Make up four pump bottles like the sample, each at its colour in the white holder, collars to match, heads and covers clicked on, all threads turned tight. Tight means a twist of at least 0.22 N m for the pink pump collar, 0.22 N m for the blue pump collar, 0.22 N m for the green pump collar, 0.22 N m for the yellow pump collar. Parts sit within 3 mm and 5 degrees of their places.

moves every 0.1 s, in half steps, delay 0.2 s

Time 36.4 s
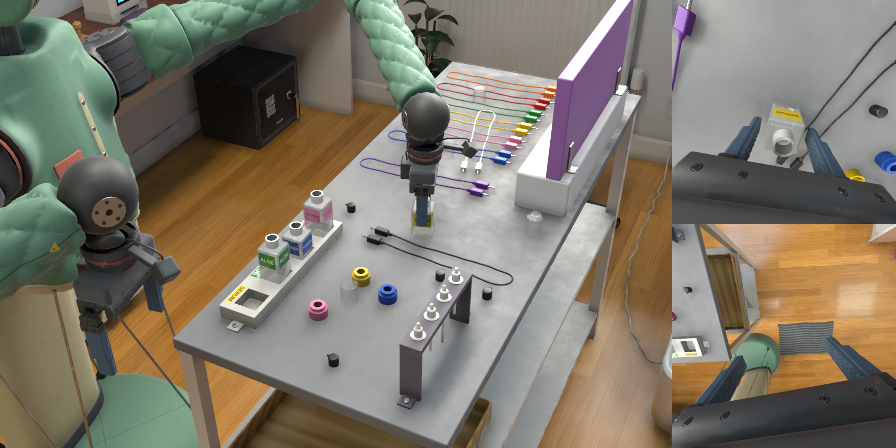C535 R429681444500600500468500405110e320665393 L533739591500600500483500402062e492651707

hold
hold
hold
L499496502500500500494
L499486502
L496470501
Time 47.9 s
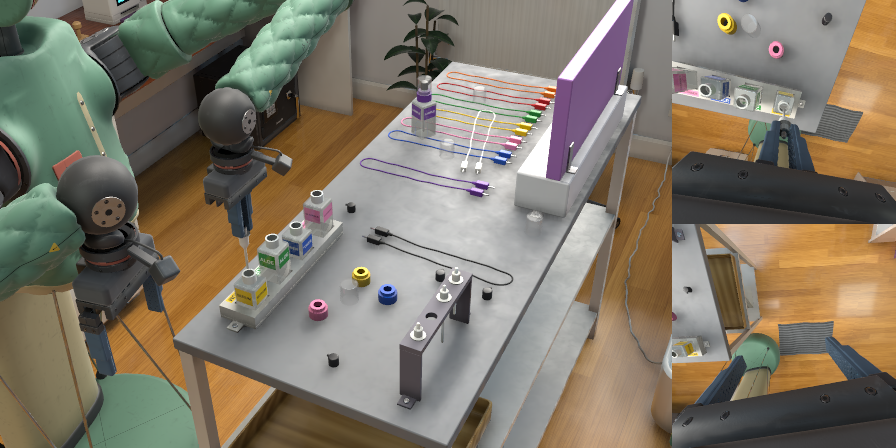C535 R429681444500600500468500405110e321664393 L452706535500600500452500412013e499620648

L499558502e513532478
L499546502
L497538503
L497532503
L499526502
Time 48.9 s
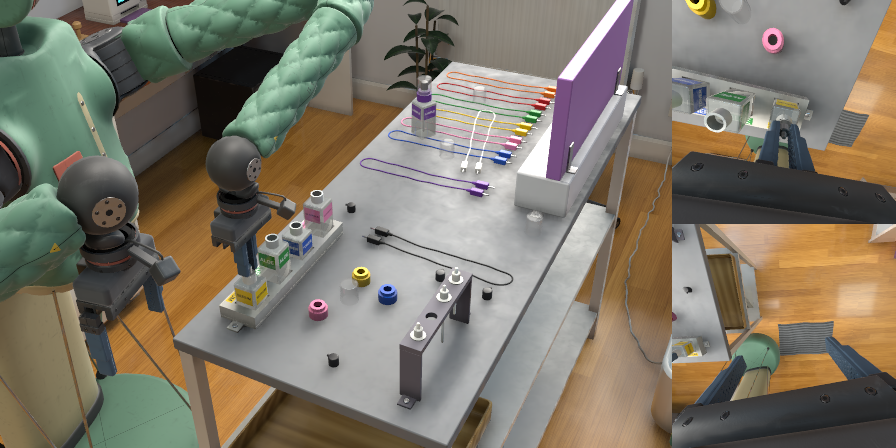C535 R429681444500600500468500405110e321665393 L452727535500600500452500412013e503631642

hold
L499498502
hold
L499490502
L499476502
L507460496
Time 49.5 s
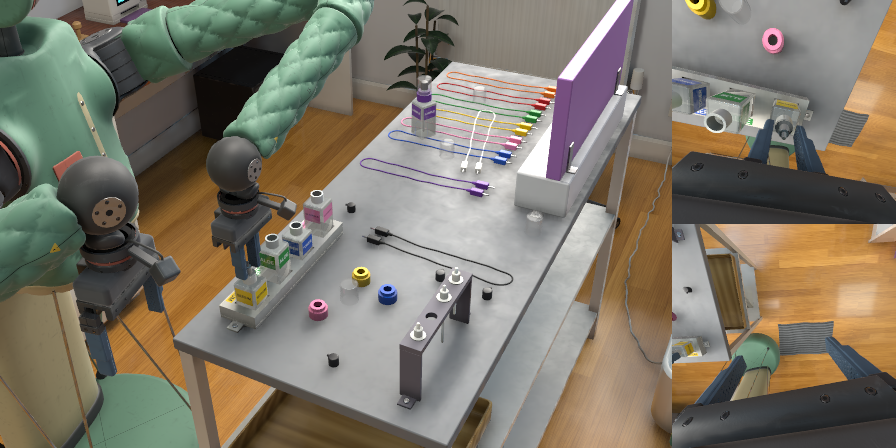C535 R429681444500600500468500405110e321665393 L452727535500600500452500412029e503631642

L521446486e494482502
L546446471e495484495
L575458450e501502483
L593474439e506516469
L598484435e506518461
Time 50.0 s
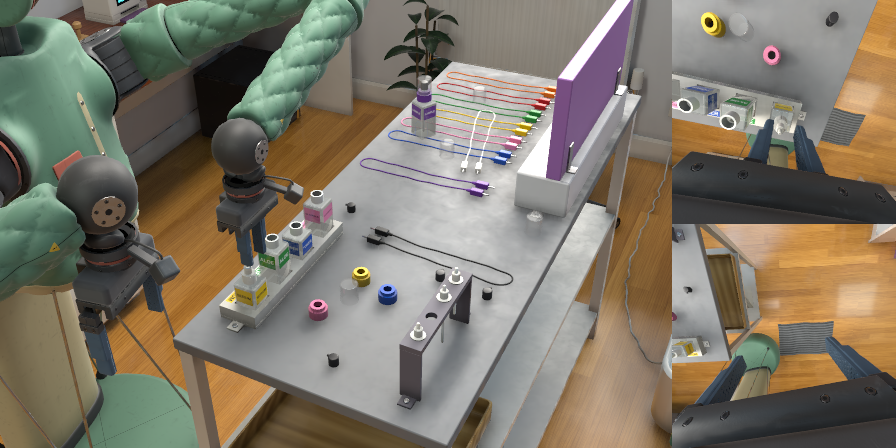C535 R429681444500600500468500405110e321665393 L458716531500600500452500412029e502626644

L600486435e506520455
L596488436e507524450
L596492436e505524445
L596496436e506532438
L598498435e505534434
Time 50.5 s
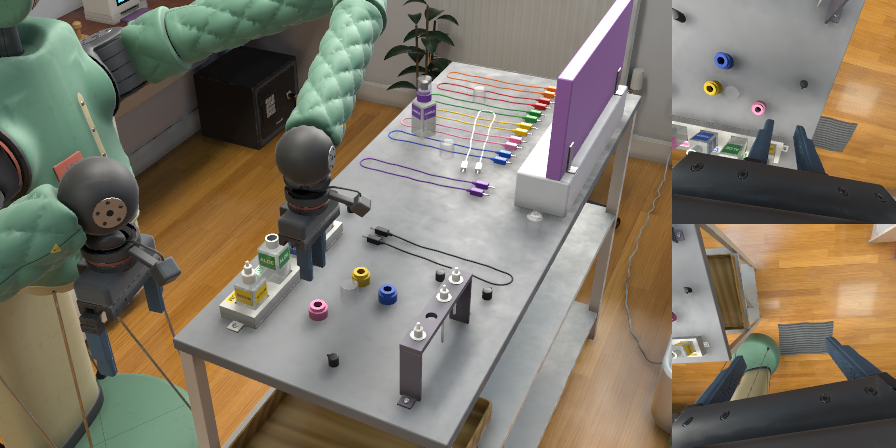C535 R429681444500600500468500405110e321665393 L485711512499600501452500412029e503630635

L600502433e501534427
L594504436e498534424
L583506446e497536430
L565506457
L542504472
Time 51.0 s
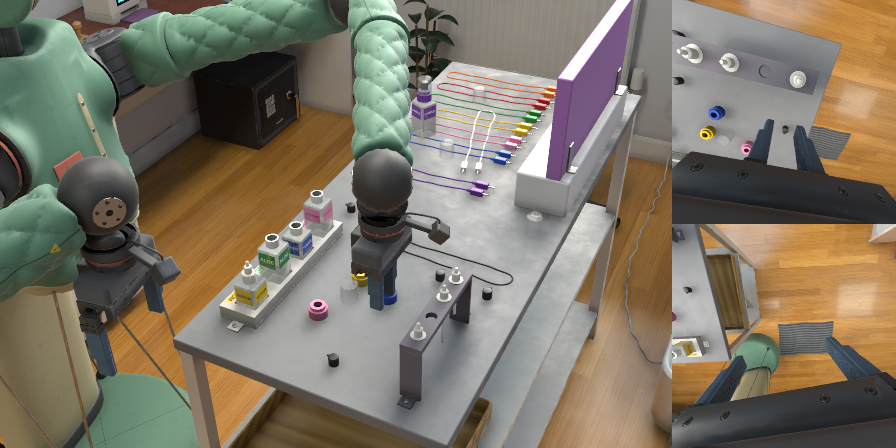C535 R429681444500600500468500405110e321665393 L512712494499600501452500412029e503636619

L522504488
hold
L499496502
hold
hold
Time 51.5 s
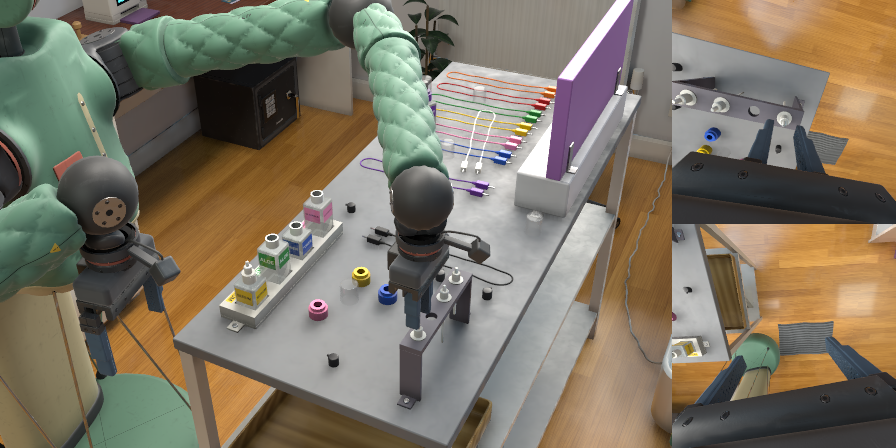C535 R429681444500600500468500405110e321664393 L523714486500600501452500412029e502641611

L501504502
L501512502
L499524502
L499530502
L499526502e500520484
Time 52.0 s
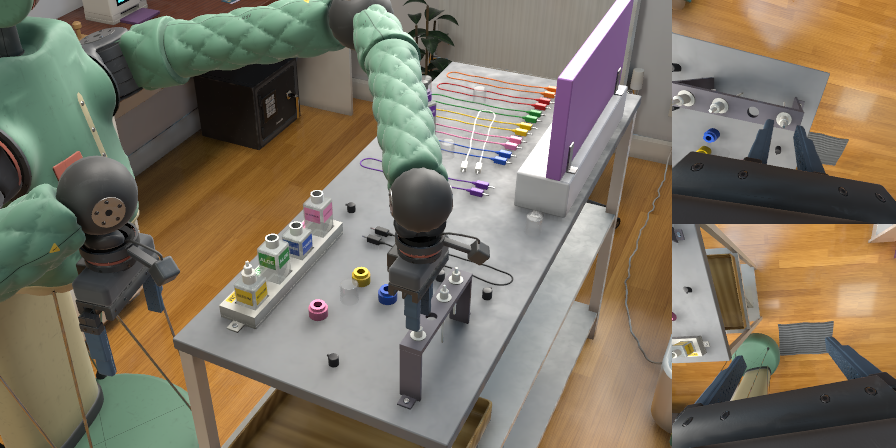C535 R429681444500600500468500405110e321664393 L523715486500600500452500412029e503641611

L497516503500500500481
L496504501
hold
hold
hold
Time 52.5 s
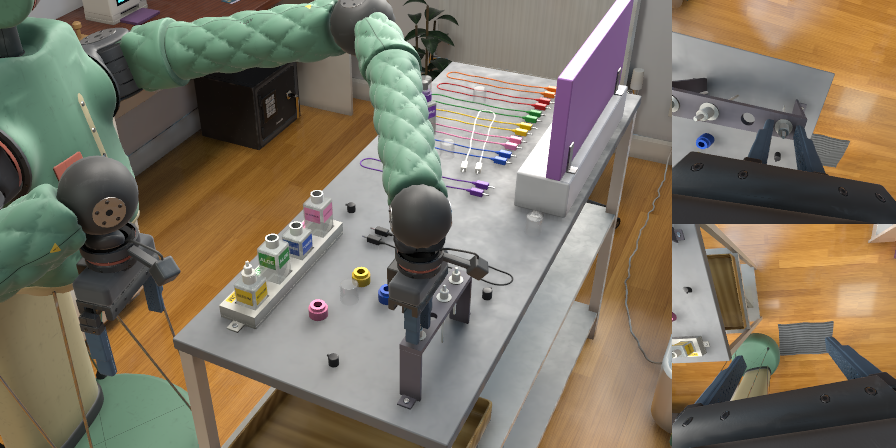C535 R429681444500600500468500405110e321665393 L522721486500600501452501412021e503644610

L499496502498500501496
L499494502
L499484502
L499470502
L499448502
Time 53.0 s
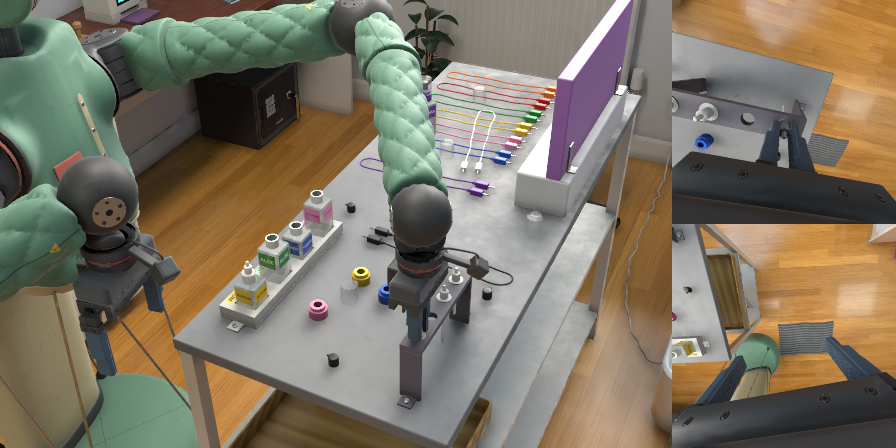C535 R429681444500600500468500405110e321665393 L522721486500600500452500412013e503644611

L499430502e492480486
L499422504e488468487
L497420505
L494424508
L486428516
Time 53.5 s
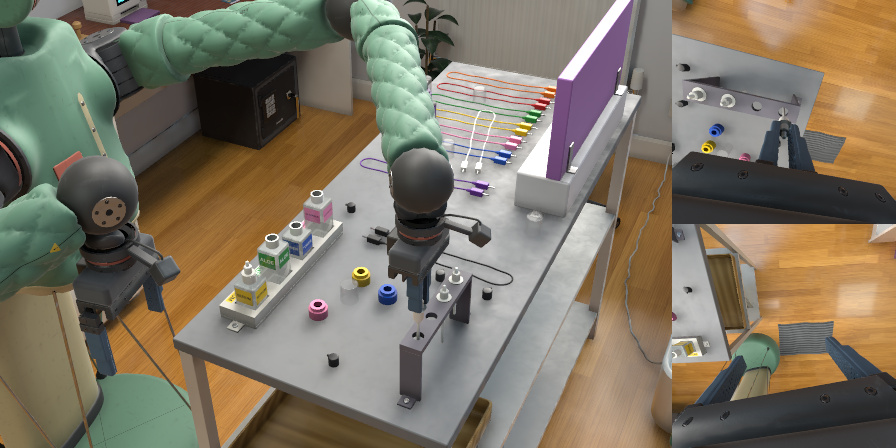C535 R429681444500600500468500405110e321664393 L522705486500600500452500412013e501637611

L462450544e497474528
L436470570
L424482584
L420490587e502484568
L420496585
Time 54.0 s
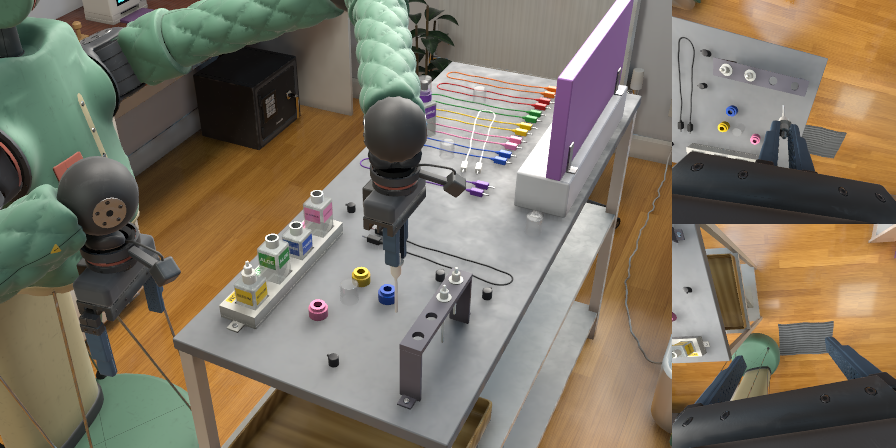C535 R429681444500600500468500405110e321665393 L512691497500600500452500412013e500627622

L418498585
L418500587e497492565
L420500587
L420500587
L417502589e492496562
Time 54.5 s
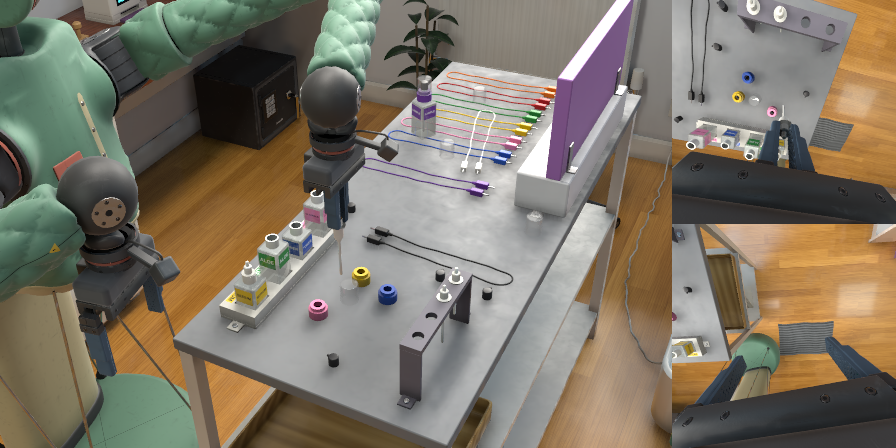C535 R429681444500600500468500405110e320665393 L491691520500600499452500412013e500622645

L419502589e489492559
L420502585
L426504579
L438504567
L457502545
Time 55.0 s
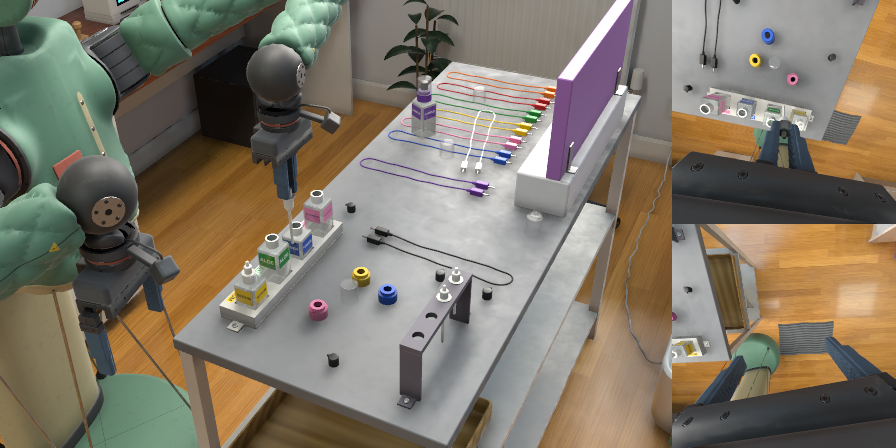C535 R429681444500600500468500405110e320664393 L469692543500600499452500412013e497619664

L473500528502500499500e497498511
L487498514e498496501
L495498505
hold
hold
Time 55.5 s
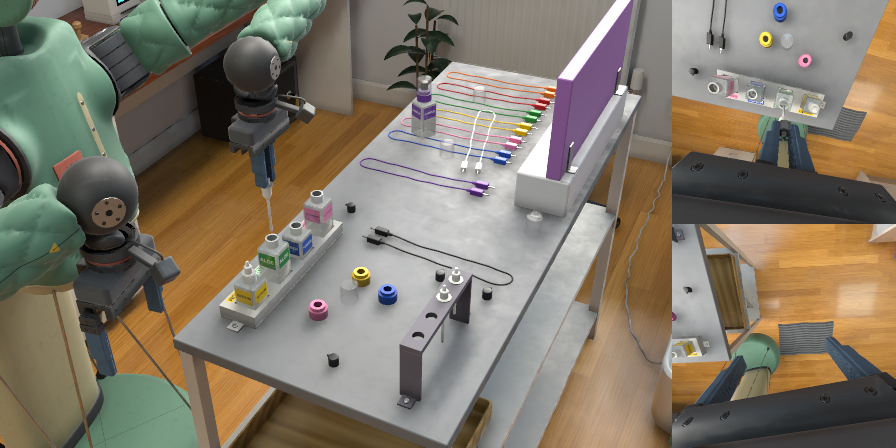C535 R429681444500600500468500405110e320665393 L461692552500600500452500412013e494618672

hold
hold
L499508502
L499520504
L499540504
L499558502
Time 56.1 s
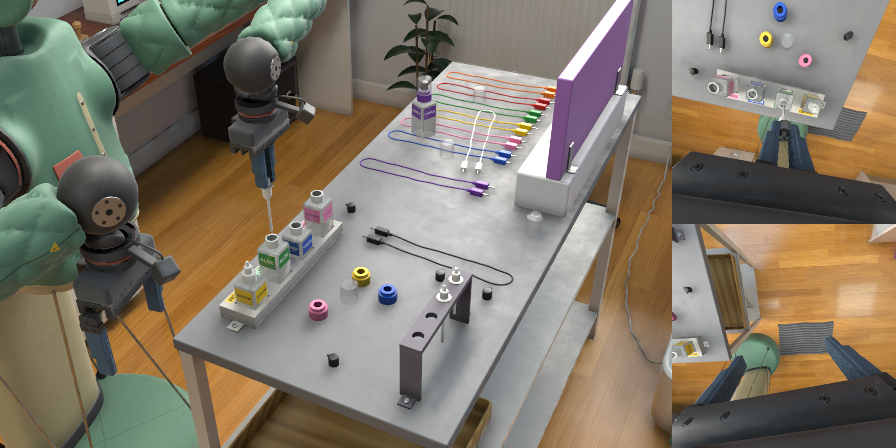C535 R429681444500600500468500405110e321665393 L461693552500600500452501412013e495618672

L499568502e520534482
L497568503e518532483
L497554503e516530483
L499538502e513526488
L499532502e511522489
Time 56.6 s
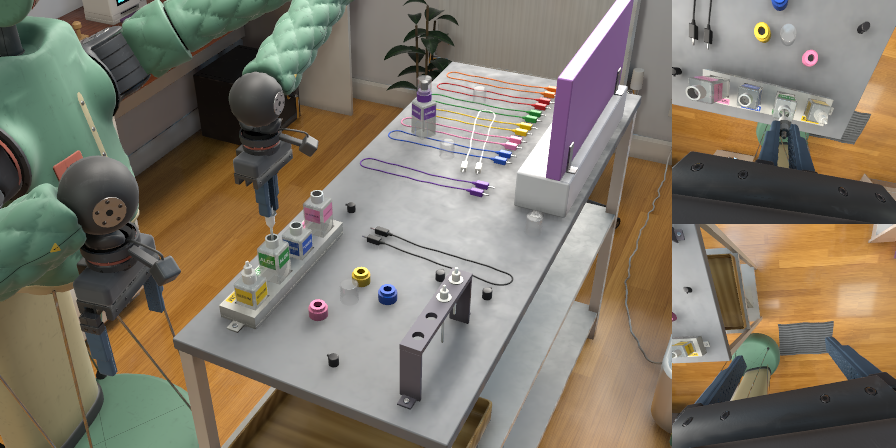C535 R429681444500600500468500405110e321665393 L461710552500600500452501412013e498625669

L499528502
L499524502
L499520502
L499510502
hold
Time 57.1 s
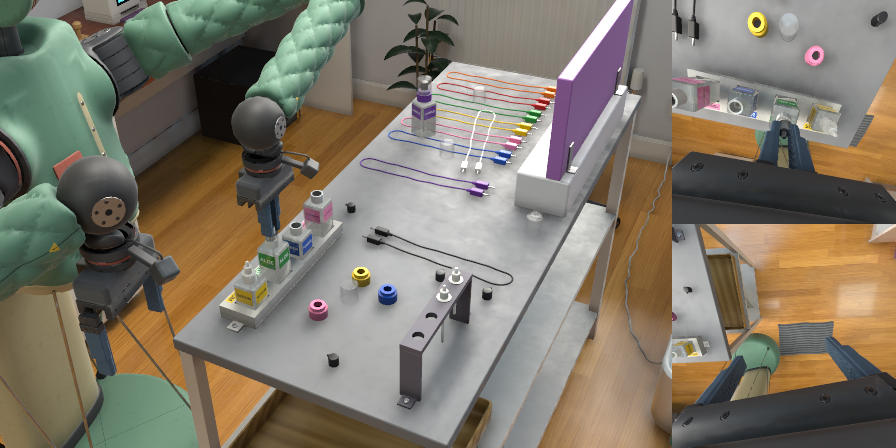C535 R429681444500600500468500405110e320665393 L461719552500600500452501412013e501630667

hold
L499498502500500500516
L499498502
hold
hold
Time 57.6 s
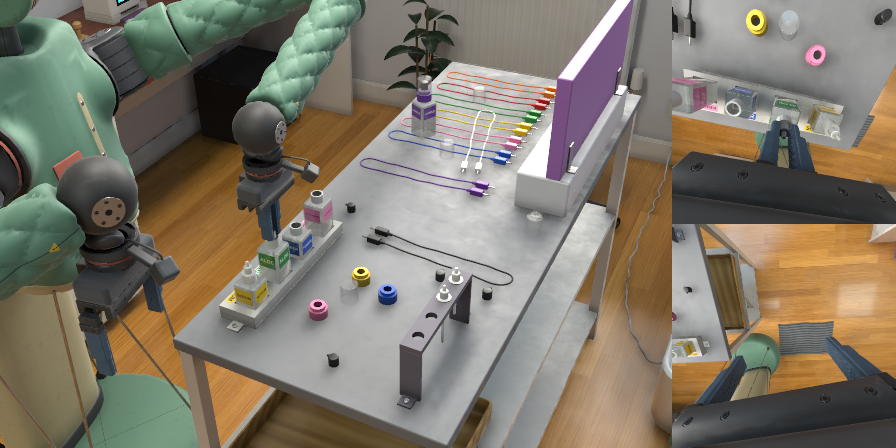C535 R429681444500600500468500405110e320665393 L461721552500600500452501412014e501631667

L499490502
L499478502
L508462498498502501500
L523446487500506500500
L548450472500514500500e499488488
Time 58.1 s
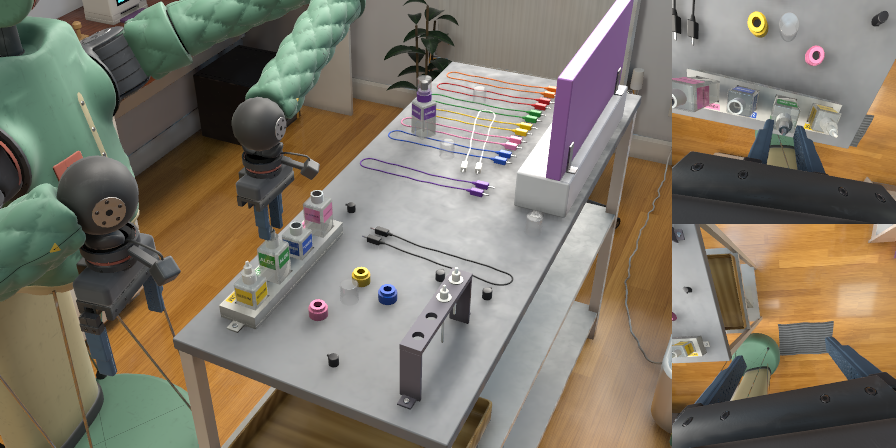C535 R429681444500600500468500405110e321665393 L462718552500600500452500412029e501630667

L578468453500522500500e507504473
L598484444500528500500e515520463
L602492441500528500500e518528453
L604496440499528498500e519530449
L602500443499528498500e518530445
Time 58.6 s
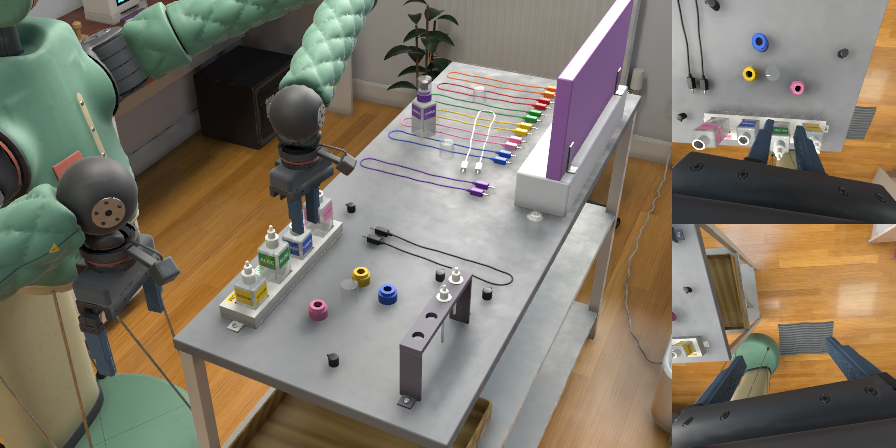C535 R429681444500600500468500405110e321665393 L481709540500600500437500423029e501629664

L602502441499530498500e516532439
L600502441499530498500e515532436
L602506441499528498500e514534432
L604508440498528499500e513536426
L598512444498528499500e510538425
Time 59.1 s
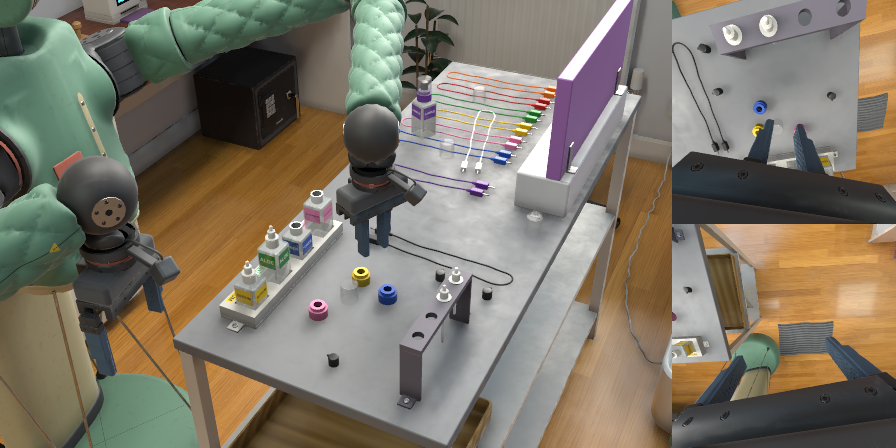C535 R429681444500600500468500405110e320665393 L509710523499600501418500443029e505636650

L586510451499524498500e507534428
L566510461499518498500e505532436
L543506476499512498500
L523504487499506498500
hold
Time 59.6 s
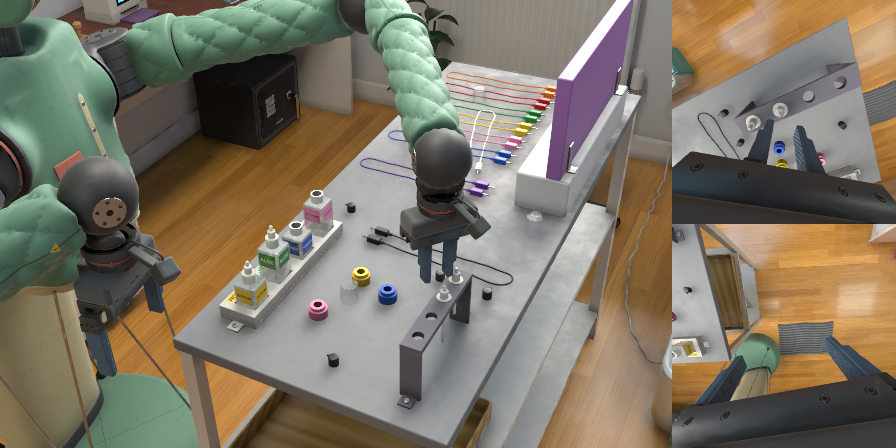C535 R429681444500600500468500405110e320665393 L533713509499600500408499462029e507643634

hold
L499496504499500498500
hold
L499500502
L499508502
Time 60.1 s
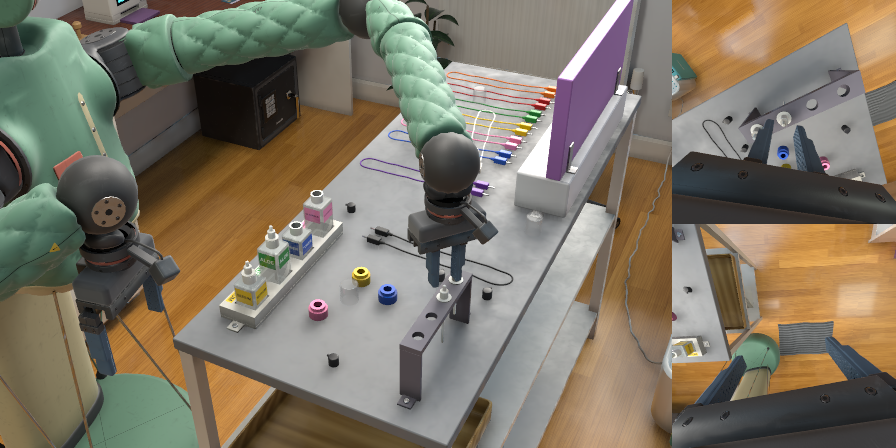C535 R429681444500600500468500405110e320665393 L535713508500600500407500463029e507645632

L499518502
L499526502
L499528502
L497522503
L497510503500500500481
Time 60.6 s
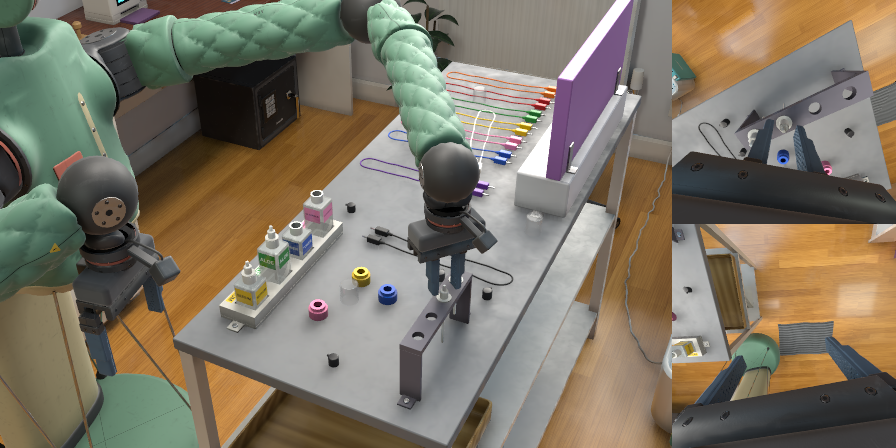C535 R429681444500600500468500405110e320665393 L535718508500600500407500463029e507647632

L499502502
hold
hold
L499496502498500501496
Le500504485
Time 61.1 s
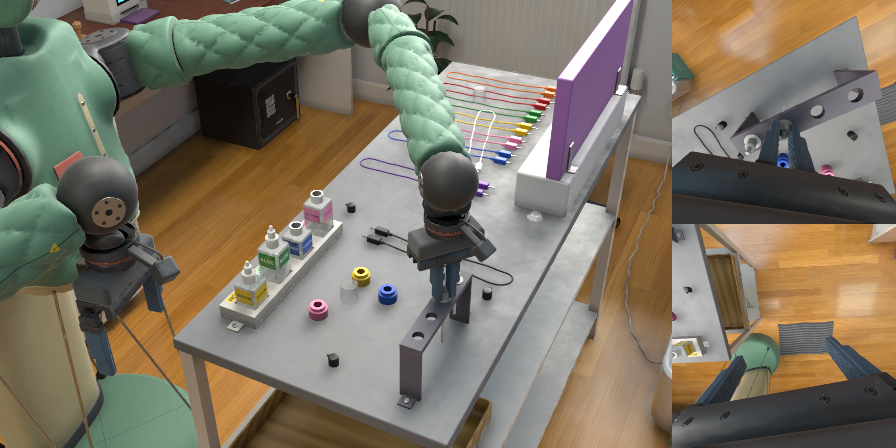C535 R429681444500600500468500405110e320665393 L534721508500600500407500463013e508649632

L499490504500500500496
L499476502
L499458502
L499436502
L499424502e492472486
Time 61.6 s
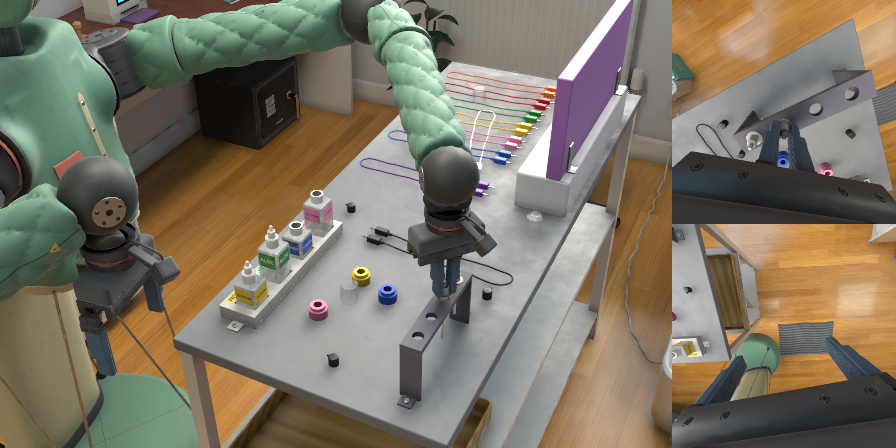C535 R429681444500600500468500405110e320665393 L535718508500600500407500463013e507647632

L497418503e491466482
L492420508e491468490
L488424518
L472442541
L452462574
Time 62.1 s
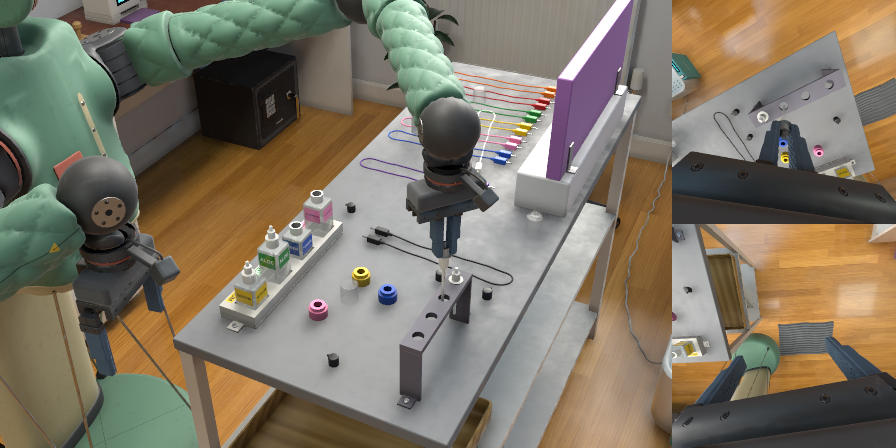C535 R429681444500600500468500405110e320665393 L534698509500600500407500463013e505637633

L437482594e496490584
L431490602e492490589
L429494603e490496590
L430496600e488502591
L432498598e485504587
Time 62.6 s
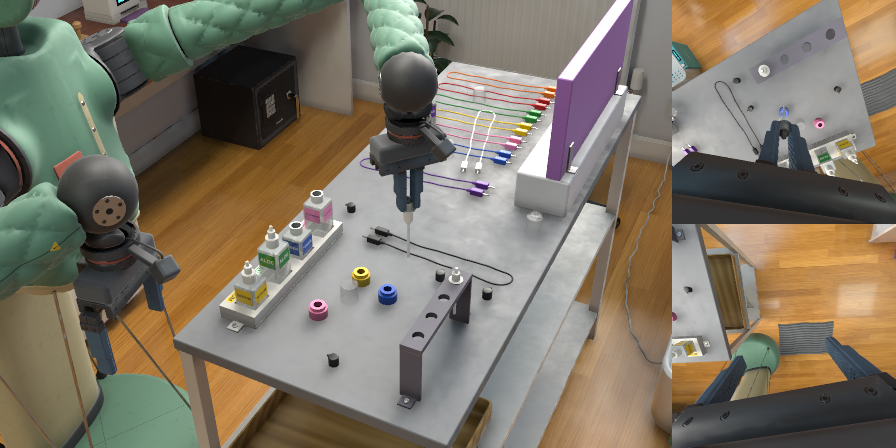C535 R429681444500600500468500405110e320665393 L519691531501600500407501463013e503631654

L430500600e481506588
L430500600e478508587
L430500600e475510588
L430502600e471512589
L429502603e467516590
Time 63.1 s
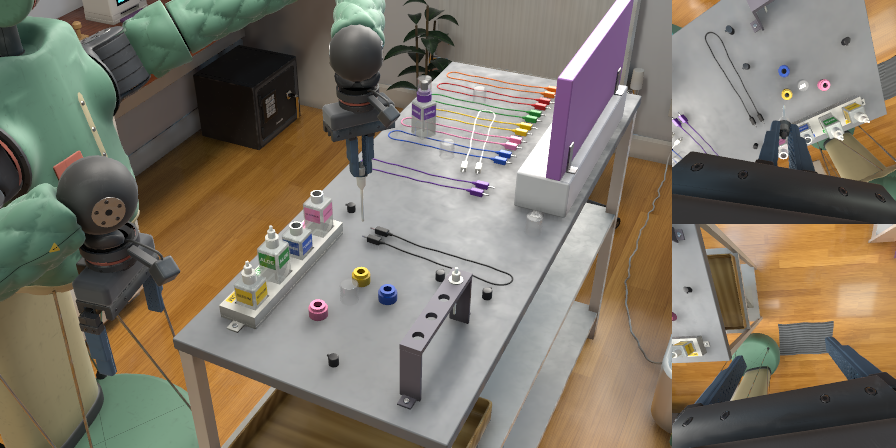C535 R429681444500600500468500405110e320665393 L501691558501600500407501463013e497631682

L433502595e465516584
L441504587e466518574
L453504569e472516557
L469500546
L484500523
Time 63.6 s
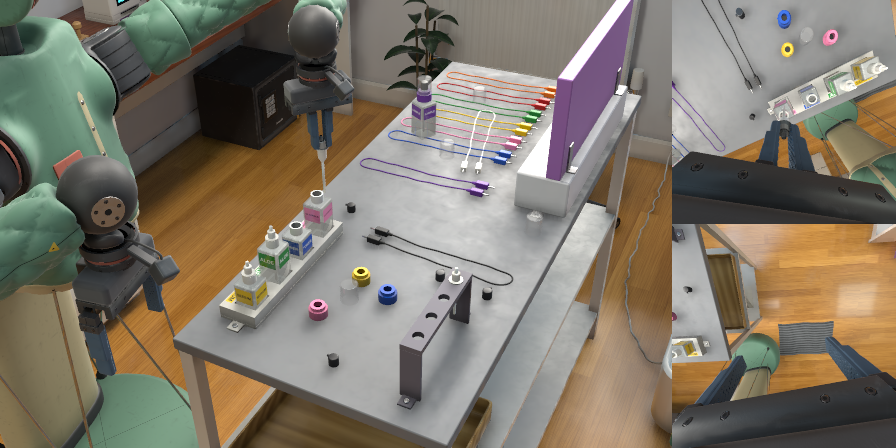C535 R429681444500600500468500405110e320665393 L484692583500600500407500463013e487634708

hold
hold
hold
hold
L497508505
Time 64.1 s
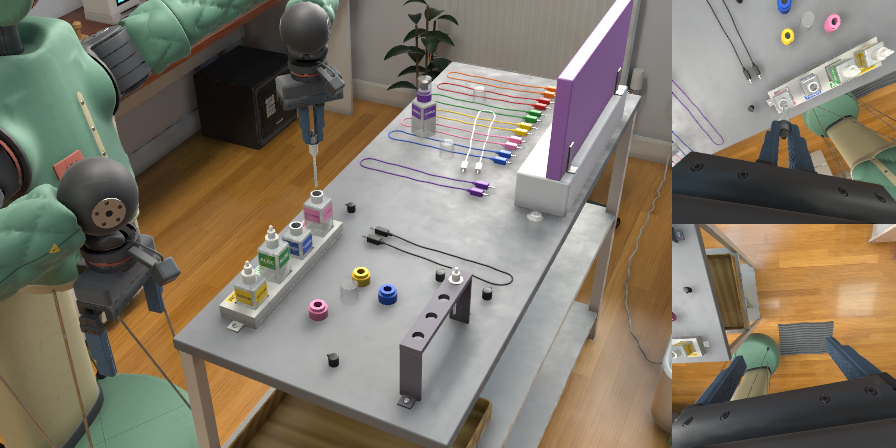C535 R429681444500600500468500405110e320665393 L481692587500600500407500463013e484635713

L499522504
L499540504
L501558502
L499568502e514528492
L499568502e514528490
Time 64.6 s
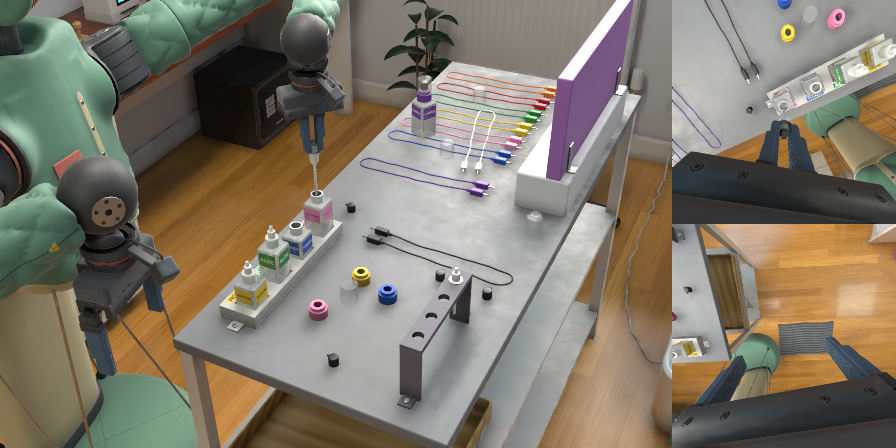C535 R429681444500600500468500405110e320665393 L481699588500600500407500463013e484638714

L499554502e512526492
L499540502
L499532502
L499530502
L499526502
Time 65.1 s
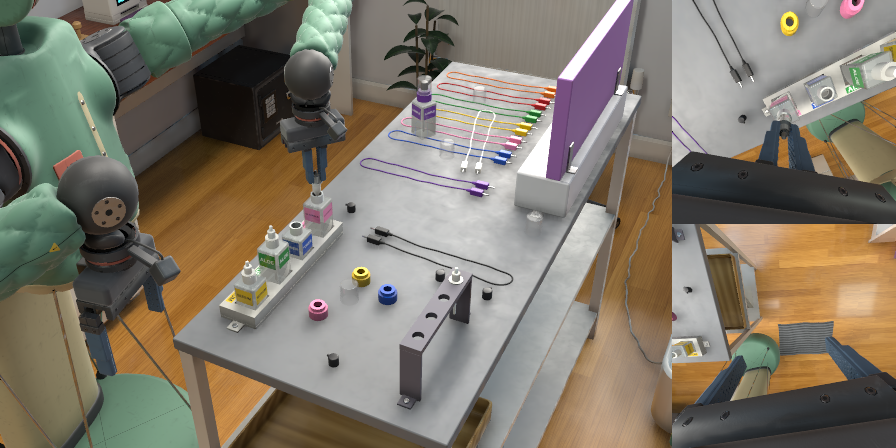C535 R429681444500600500468500405110e320665393 L481715588500600500407500463013e487645713

L499520502
L499508502
hold
hold
L499498502500500500516
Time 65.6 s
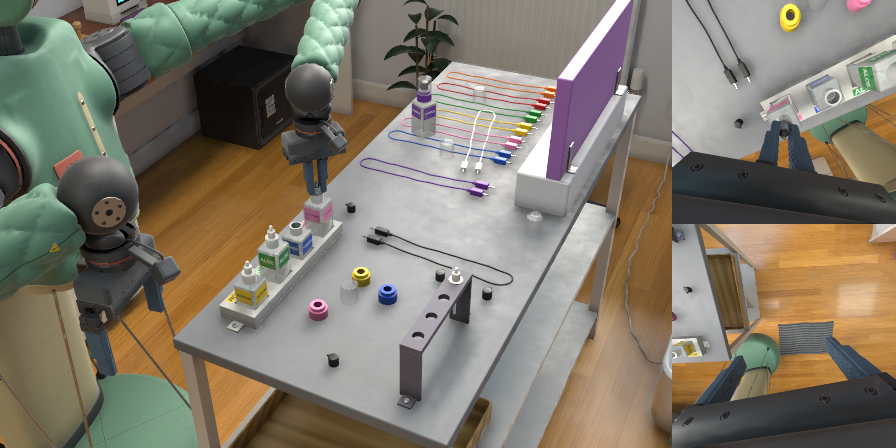C535 R429681444500600500468500405110e320665393 L481721588500600500407500463013e488648712

hold
hold
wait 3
L499492502
L499480502
L503464497
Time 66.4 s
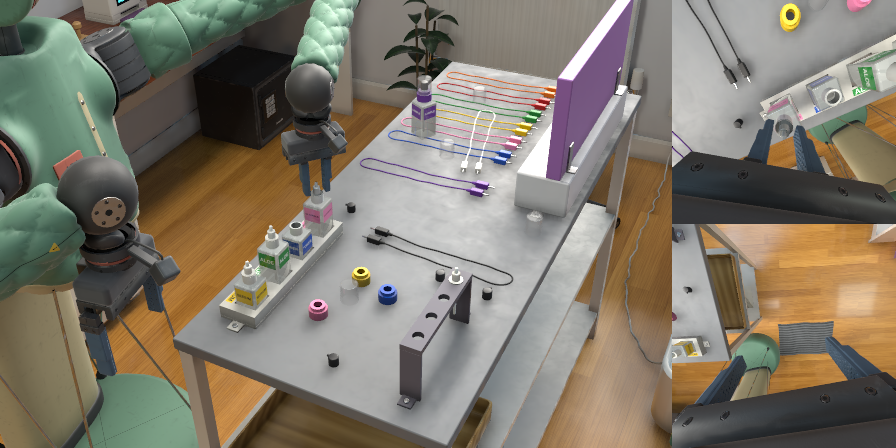C535 R429681444500600500468500405110e320665393 L481721588500600500407500463029e488648712

L511448487e504474484
L530450467e515470463
L554466439e532478435
L568484423e542488418
L573492418e542494412
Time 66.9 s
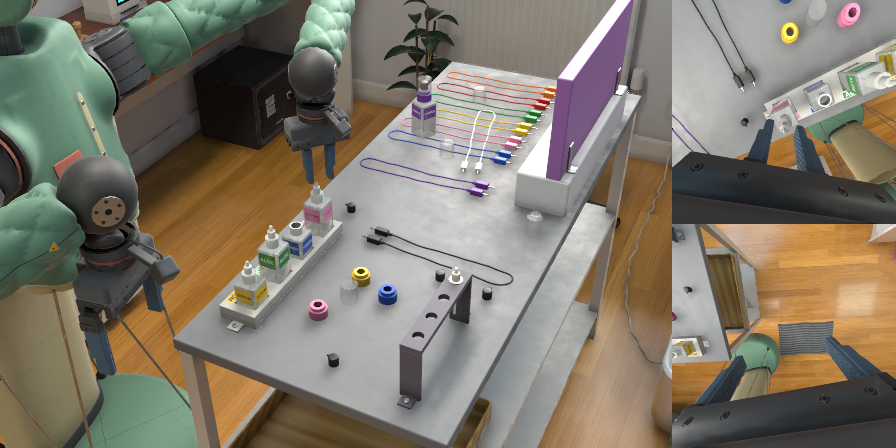C535 R429681444500600500468500405110e320665393 L484711584500600500407500463029e489643709

L573494419e538500413
L573496419e536502407
L575498417e534506407
L575502417e532508406
L575504417e529512403
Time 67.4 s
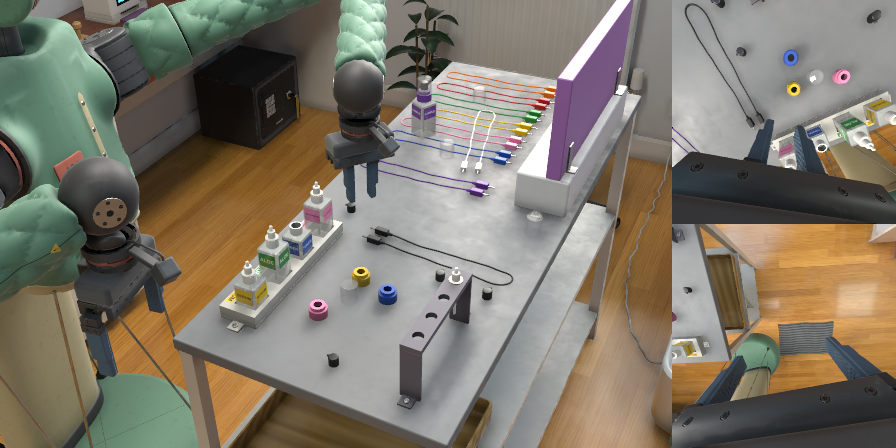C535 R429681444500600500468500405110e320665393 L504709561499600501407500463029e499640686

L575506417e527516401
L575508419e522516400
L575508419e518518402
L568510425e516524402
L559510436e511524414
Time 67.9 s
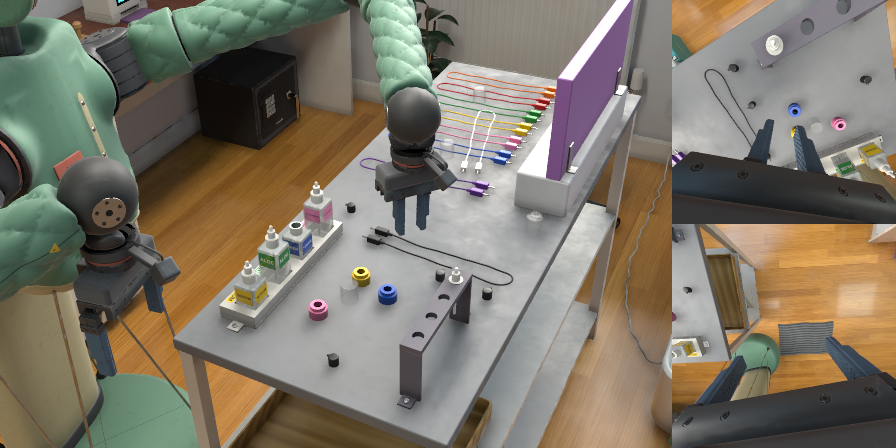C535 R429681444500600500468500405110e320665393 L525710537499600501407499463029e505642661

L546508450e507520428
L529506471
L515502487
L505500496
hold
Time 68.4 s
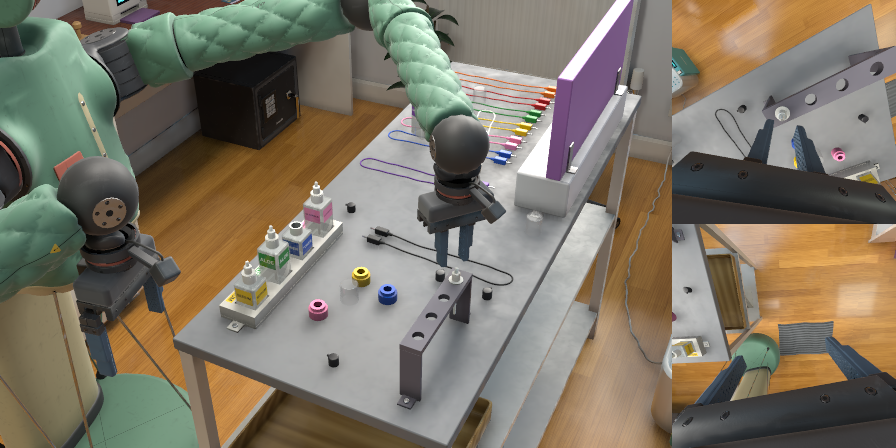C535 R429681444500600500468500405110e320665393 L540713520499600501407500463029e507645643

hold
hold
L499504502
L499512502
L499522504
L499530504
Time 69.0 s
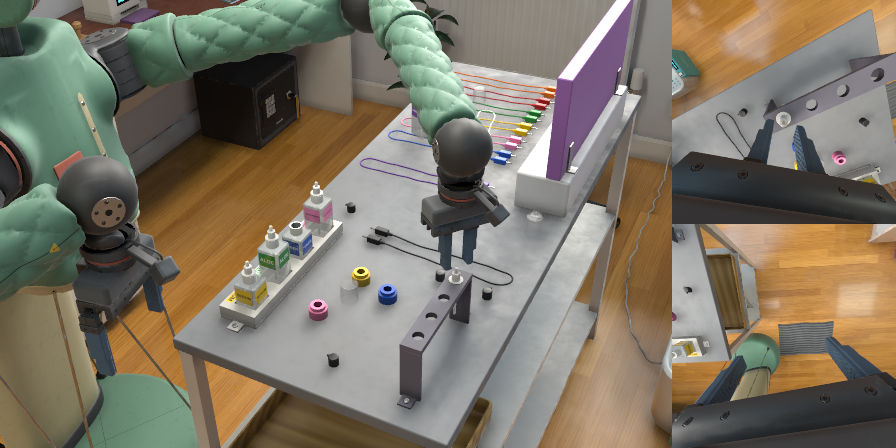C535 R429681444500600500468500405110e320665393 L540714519500600500407500463029e508646642

L499526502
L498516501500500500481
L499506502
hold
hold
